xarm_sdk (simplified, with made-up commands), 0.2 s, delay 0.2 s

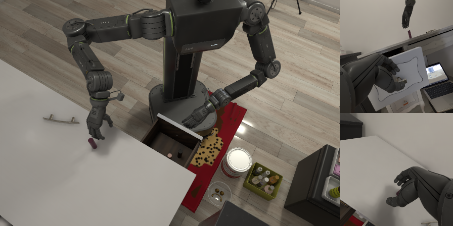R 397 -467 298, 16 18 -97, 75 -67 -1, 44, tips 13 11 105, 18 68 106, 3 68 106, -10 68 102, -24 70 92. L 332 -111 114, -7 -63 -77, -61 64 -47, 28, tips 13 -19 104, 18 -60 105, 3 -60 105, -10 -60 102, -23 -62 92. Camera 828 -358 1131, -47 15 -87, 24 97 4
right.set_servo_cartesian([397.4, -466.7, 297.7, -179.6, -13.9, 48.2])
right.set_gripper_position(462)
right.move_thumb(12.6, 11.5, 104.7)
right.move_index(17.9, 67.7, 105.6)
right.move_middle(3.2, 68.0, 105.8)
right.move_ring(-10.5, 67.9, 102.4)
right.move_little(-23.6, 69.7, 92.0)
left.set_servo_cartesian([331.6, -111.3, 113.6, -148.8, -25.5, -150.8])
left.set_gripper_position(297)
left.move_thumb(12.7, -18.9, 104.1)
left.move_index(17.6, -59.5, 105.2)
left.move_middle(3.4, -59.6, 105.2)
left.move_ring(-10.4, -60.1, 102.2)
left.move_little(-23.2, -61.5, 91.5)

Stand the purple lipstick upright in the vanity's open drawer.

right.set_servo_cartesian([377.4, -528.9, 301.0, -180.0, -14.2, 49.2])
right.set_gripper_position(466)
right.move_thumb(12.7, 11.3, 104.7)
right.move_index(17.8, 67.9, 105.6)
right.move_middle(3.3, 68.1, 105.8)
right.move_ring(-10.5, 68.0, 102.5)
right.move_little(-23.5, 69.8, 92.0)
left.set_servo_cartesian([331.7, -111.4, 113.6, -148.8, -25.4, -150.8])
left.set_gripper_position(294)
left.move_thumb(13.1, -18.9, 104.0)
left.move_index(17.6, -59.7, 105.3)
left.move_middle(3.4, -59.2, 104.7)
left.move_little(-23.1, -62.2, 91.9)
